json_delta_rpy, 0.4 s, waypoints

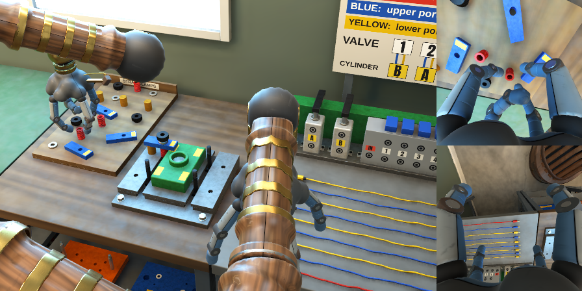R 620 -162 223, 0 0 -100, 0 100 0, 195, tips 0 -110 179, 109 0 179, 0 109 179, -109 0 179. L 347 590 75, 0 0 -100, 39 -92 0, 0, tips 0 45 179, 30 0 179, 0 26 113, -30 0 179. Base. Camera 328 -757 952, 25 75 -61, 94 -34 -3

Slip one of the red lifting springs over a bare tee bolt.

{"right": {"position": {"x": 0.0, "y": 0.2, "z": 0.0}, "rotation": {"roll": 0.0, "pitch": -0.1, "yaw": 0.0}}, "left": {"position": {"x": -2.1, "y": -0.8, "z": -18.7}, "rotation": {"roll": -0.1, "pitch": 0.8, "yaw": 0.0}, "thumb": {"thumb_x": 0.0, "thumb_y": 0.2, "thumb_z": 0.0}, "index": {"index_x": -0.2, "index_y": 0.7, "index_z": 0.0}, "middle": {"middle_x": 0.0, "middle_y": 0.1, "middle_z": 0.4}, "ring": {"ring_x": -0.1, "ring_y": 0.0, "ring_z": 0.0}}}
